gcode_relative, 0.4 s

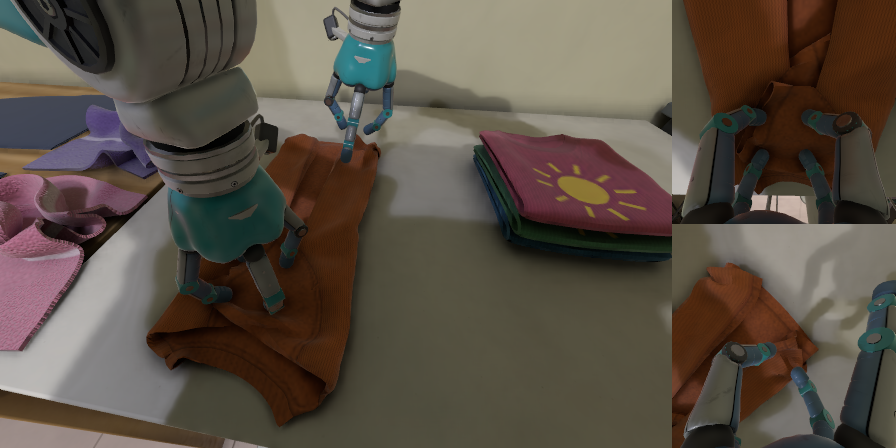R 564 41 59, 16 11 -98, -4 -99 -12, 26, tips 0 -20 123, 96 0 108, 0 20 123, -97 0 108. L 287 115 20, 0 1 -100, 70 -71 -1, 53, tips 0 33 123, 33 0 123, 0 -33 123, -33 0 123. Base. Head 9 46. Camera 157 12 243, 69 10 -72, 15 -99 0

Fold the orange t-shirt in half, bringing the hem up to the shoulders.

T1 G91 G1 X2.9 Y-22.2 Z1.8 A-1.5 B1.1 C-0.1 S26.8
T2 G91 G1 X0.0 Y0.0 Z0.0 A0.0 B0.0 C0.0 S53.3
